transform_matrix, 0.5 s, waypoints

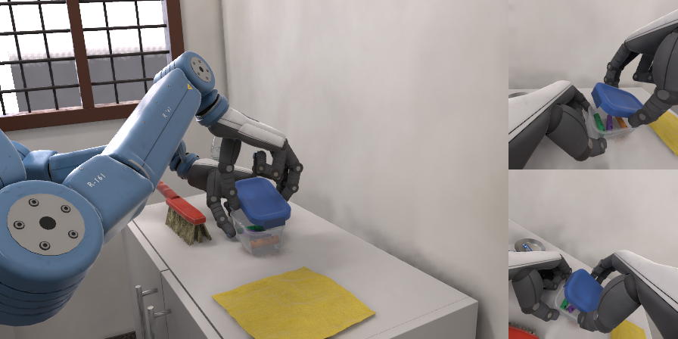R 684 -284 104, 4 -1 -100, 98 -20 4, 80, tips 22 15 177, 34 116 178, 9 116 178, -14 60 79, -31 60 72. L 686 -233 23, -15 -74 -65, -98 19 0, 38, tips 21 -25 176, 21 -107 178, 9 -61 102, -14 -57 91, -30 -56 82. Camera 197 -1049 417, 51 82 -27, 84 -54 -6
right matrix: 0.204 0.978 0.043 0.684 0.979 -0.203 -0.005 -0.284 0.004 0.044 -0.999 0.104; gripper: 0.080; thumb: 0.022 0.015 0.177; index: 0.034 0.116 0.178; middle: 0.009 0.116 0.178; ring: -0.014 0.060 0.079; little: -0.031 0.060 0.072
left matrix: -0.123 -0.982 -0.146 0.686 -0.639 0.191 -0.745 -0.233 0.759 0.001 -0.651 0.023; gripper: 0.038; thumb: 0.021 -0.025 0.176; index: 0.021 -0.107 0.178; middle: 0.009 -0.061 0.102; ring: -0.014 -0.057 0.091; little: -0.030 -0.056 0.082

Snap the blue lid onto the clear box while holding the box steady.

right matrix: 0.204 0.978 0.042 0.675 0.979 -0.204 -0.005 -0.283 0.004 0.042 -0.999 0.097; gripper: 0.065; thumb: 0.023 0.033 0.176; index: 0.033 0.107 0.177; middle: 0.009 0.107 0.177; ring: -0.015 0.060 0.079
left matrix: -0.123 -0.982 -0.146 0.685 -0.640 0.191 -0.744 -0.233 0.759 0.002 -0.651 0.023; gripper: 0.023; thumb: 0.022 -0.044 0.173; index: 0.023 -0.088 0.175; middle: 0.009 -0.061 0.093; ring: -0.014 -0.058 0.083; little: -0.030 -0.057 0.075
